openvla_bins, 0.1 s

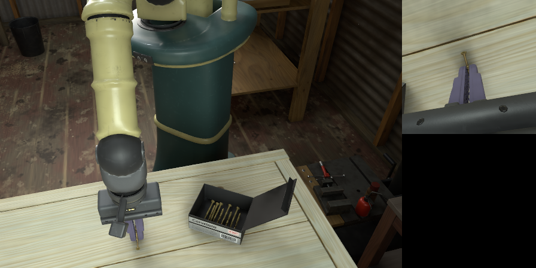R -130 200 742, 0 76 65, -98 13 -15, 3. Camera 1520, 0 -77 -64

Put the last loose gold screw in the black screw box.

128 126 126 128 129 129 0
